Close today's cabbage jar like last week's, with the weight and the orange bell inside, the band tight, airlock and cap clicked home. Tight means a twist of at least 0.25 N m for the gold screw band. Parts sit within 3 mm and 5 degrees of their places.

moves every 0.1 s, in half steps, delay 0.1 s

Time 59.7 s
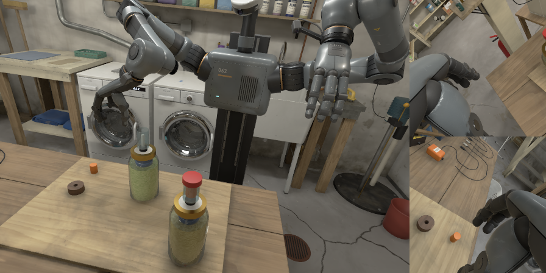C528 R437582413501600500404501529061t517508624i527585625m506586624r487540566e436511491 L567542374500600500529500596096t517513622i529394623m506393625r482393621e648525436

R451586525e480526511
R451586525e479532512
R451584525e475544513
R449584526e476544512
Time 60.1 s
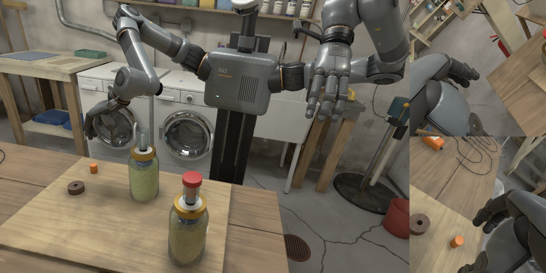C528 R426601419501600500404501529061t517508624i527585625m506586624r487540566e431518493 L567542374500600500529500596096t517513622i529394623m506393625r482393621e648525436

R451580525e477544513
R455574524e484540508
R464558519
R475540513
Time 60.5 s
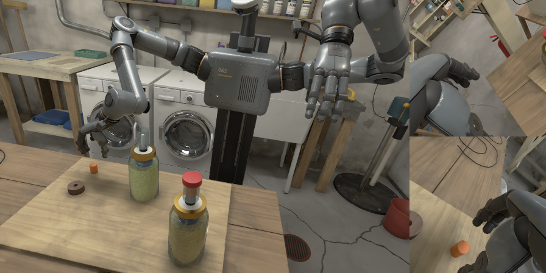C528 R416618424501600500404501529061t517508624i527585625m506586624r487540566e427526495 L567542374500600500529500596096t517513622i529394623m506393625r482393621e648525436

R486520509
hold
hold
hold
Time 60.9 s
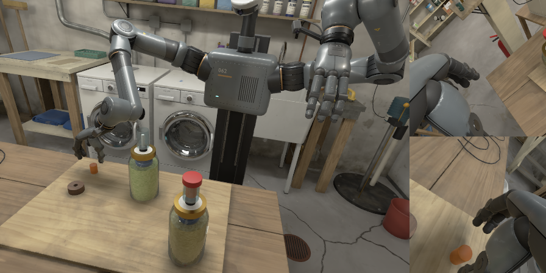C528 R413621425501600500404501529061t517508624i527585625m506586624r487540566e427527496 L567542374500600500529500596096t517513622i529394623m506393625r482393621e648525436

R500500500501500502500
hold
R502508499t500504500i499494500m500494500
R502524499t500510500i499488500m500489500
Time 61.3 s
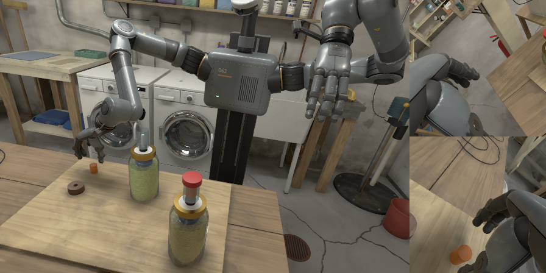C528 R413622425500600500404500529060t517508624i527584625m506585624r487540566e427528495 L567542374500600500529500596096t517513622i529394623m506393625r482393621e648525436

R502532499t500511500i499488500m500488500e497520490
R500530500t500510500i499488500m500488500e495524494
R500522500t500510500i499488500m500488500e496518498
R500512500t500510500i499489500m500488500e499508498
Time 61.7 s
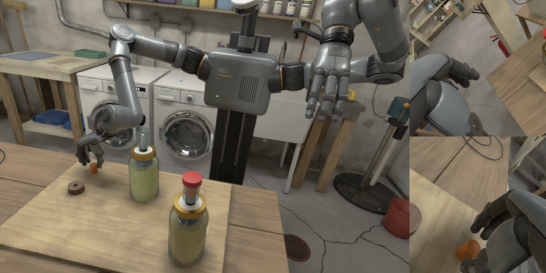C528 R414628425500600500404500529032t517521624i525569625m506569625r487540566e426532493 L567542374500600500529500596096t517513622i529394623m506393625r482393621e648525436

R500504500t500511500i499495500m500495500
Rt500505500i500496500m500496500
Rt500501499m500499499
Rt501505498i500496499m500495498r500500499
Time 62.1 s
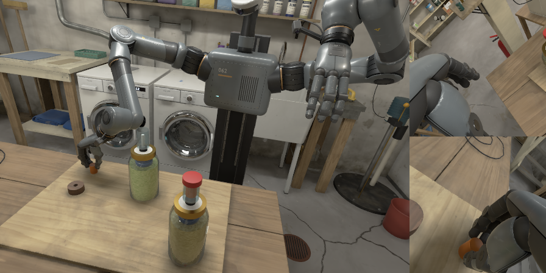C528 R414629425500600500404500529020t517528624i525563625m506564625r487540566e426532493 L567542374500600500529500596096t517513622i529394623m506393625r482393621e648525436

Rt501511497i500494498m500494498r500500497
R503488497t501513497m500494498
R507464496500498500500t501513496i499494498m500493498r500500497
R519438492500496500500i499493498r500500497
